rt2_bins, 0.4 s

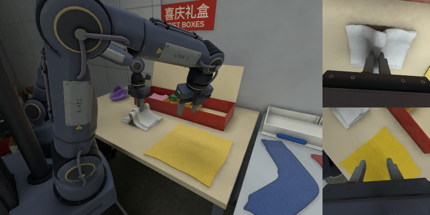R 429 -293 160, 17 39 -91, 91 -41 0, 48. L 435 6 66, 0 0 -100, 19 -98 0, 10. Base. Camera -6 -614 433, 62 65 -44, 72 -70 -3

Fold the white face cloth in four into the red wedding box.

0 128 128 128 128 128 128 144 128 129 166 128 128 128 241 128 128 128
